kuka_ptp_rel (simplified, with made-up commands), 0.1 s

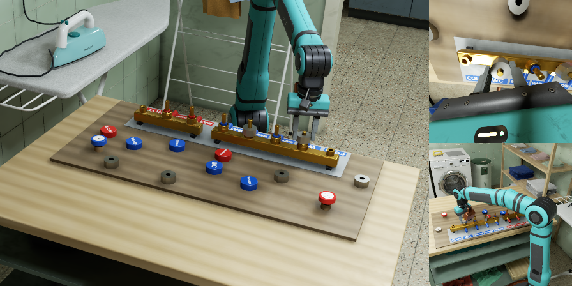R joints -40 3 101 0 76 -168, 534 401 98, 0 0 -100, 47 -88 0, 39. Base. Camera 2171 1005 1004, -77 -42 -48, -50 86 6

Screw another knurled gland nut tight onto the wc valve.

PTP_REL {A1 -0.02, A2 0.02, A3 0.24, A4 -0.01, A5 -0.25, A6 5.78}
GRIP(29.2)
